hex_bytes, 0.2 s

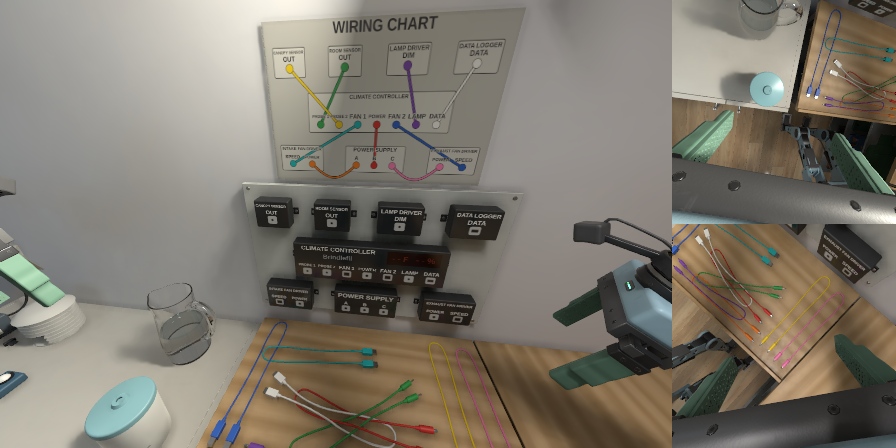R 312 272 208, -26 93 26, 68 -1 73, 110. L -431 217 236, 21 97 12, 97 -19 -17, 110. Base. Head 8 25. Camera 594, 0 42 91, 100 0 0

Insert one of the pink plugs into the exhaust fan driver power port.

80080080080080080000081F83F935762829910000800800800800800
